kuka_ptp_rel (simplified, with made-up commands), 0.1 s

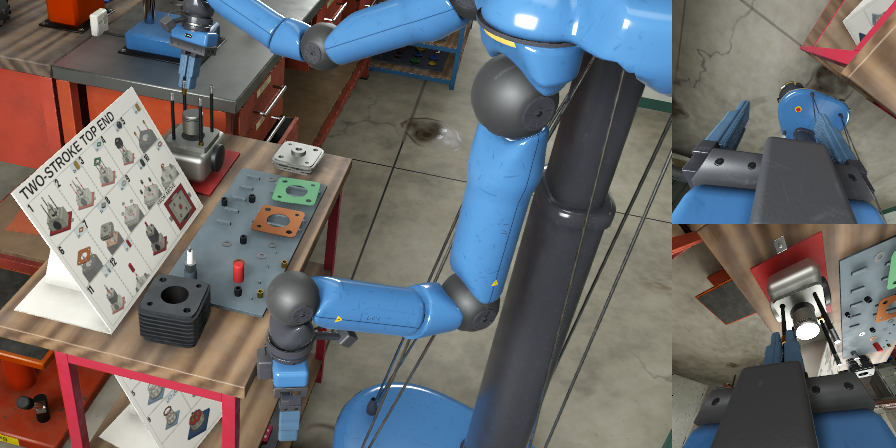R joints 28 51 56 18 -107 92, 655 -445 998, 13 26 -96, -91 41 -1, 8. L joints 26 -7 120 0 -113 -16, 346 348 852, 0 0 -100, 17 -99 0, 94. Torso joints 685. Base. Camera 309 1145 1775, -1 -81 -58, -100 -4 8

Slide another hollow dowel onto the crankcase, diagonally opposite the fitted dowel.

R: PTP_REL {A1 -0.04, A2 -0.18, A3 -1.32, A4 -0.13, A5 1.42, A6 -0.41}
R: GRIP(7.8)
L: PTP_REL {A1 -0.02, A2 0.08, A3 -0.10, A4 -0.01, A5 -0.02, A6 0.02}
